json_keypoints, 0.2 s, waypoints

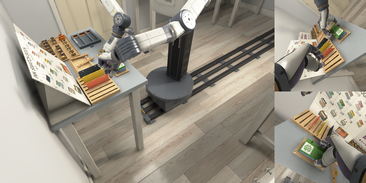R 586 13 844, -1 7 -100, 99 -16 -2, 54, tips 15 11 125, 21 80 125, 5 79 125, -13 78 121, -28 77 109. L 732 168 938, 28 -17 -95, 24 97 -11, 12, tips 15 -33 125, 23 -60 125, 6 -61 126, -10 -40 66, -21 -39 59. Base. Camera 1072 717 1467, -46 -51 -72, -69 72 -6
{"right": {"points": [587.2, 4.7, 963.9, 549.0, 18.8, 845.1, 622.0, 6.7, 843.2], "thumb": [15.1, 10.5, 124.5], "index": [21.0, 79.8, 125.1], "middle": [4.6, 79.4, 125.2], "ring": [-12.5, 78.4, 121.3], "little": [-27.8, 77.1, 109.2]}, "left": {"points": [698.4, 189.3, 1051.4, 735.4, 184.2, 936.2, 727.7, 152.8, 939.7], "thumb": [14.9, -33.1, 124.7], "index": [23.5, -60.4, 125.1], "middle": [6.0, -60.7, 125.6], "ring": [-9.7, -40.1, 66.1], "little": [-21.5, -39.3, 59.4]}, "base": [0.0, 0.0, 0.000]}

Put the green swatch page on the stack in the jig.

{"right": {"points": [587.0, 4.5, 964.4, 556.2, 17.5, 845.4, 614.7, 7.8, 843.9], "thumb": [15.1, 15.6, 124.5], "index": [21.0, 77.8, 125.1], "middle": [4.6, 78.5, 125.2], "ring": [-12.4, 77.5, 121.8], "little": [-27.7, 77.7, 109.2]}, "left": {"points": [697.9, 189.2, 1051.6, 735.1, 184.2, 936.4, 727.2, 152.4, 940.0], "ring": [-9.8, -40.1, 65.4], "little": [-21.2, -39.2, 59.1]}, "base": [0.1, 0.0, 0.000]}
